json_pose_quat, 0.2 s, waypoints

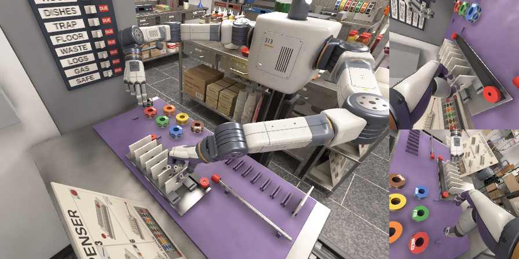R 602 -288 165, 0 0 -100, 53 85 0, 72, tips 15 3 124, 23 90 125, 7 90 126, -10 40 66, -21 39 60. L 713 53 86, 44 -3 -90, -1 100 -3, 0, tips 15 -38 124, 16 -55 126, 7 -45 63, -10 -43 56, -22 -42 51. Base. Camera 930 323 568, -55 -53 -65, -71 70 4
{"right": {"position": [0.602, -0.288, 0.165], "rotation": [0.002, 0.278, 0.961, -0.001], "gripper": 0.072, "thumb": [0.015, 0.003, 0.124], "index": [0.023, 0.090, 0.125], "middle": [0.007, 0.090, 0.126], "ring": [-0.010, 0.040, 0.066], "little": [-0.021, 0.039, 0.060]}, "left": {"position": [0.713, 0.053, 0.086], "rotation": [0.224, -0.006, 0.974, -0.014], "gripper": 0.000, "thumb": [0.015, -0.038, 0.124], "index": [0.016, -0.055, 0.126], "middle": [0.007, -0.045, 0.063], "ring": [-0.010, -0.043, 0.056], "little": [-0.022, -0.042, 0.051]}, "base": [0.000, 0.000, 0.000]}

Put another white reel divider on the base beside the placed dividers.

{"right": {"position": [0.603, -0.288, 0.165], "gripper": 0.071, "ring": [-0.010, 0.041, 0.065]}, "left": {"position": [0.713, 0.052, 0.085], "gripper": 0.002, "thumb": [0.015, -0.034, 0.124], "index": [0.015, -0.059, 0.126], "middle": [0.006, -0.045, 0.063], "little": [-0.021, -0.042, 0.050]}}
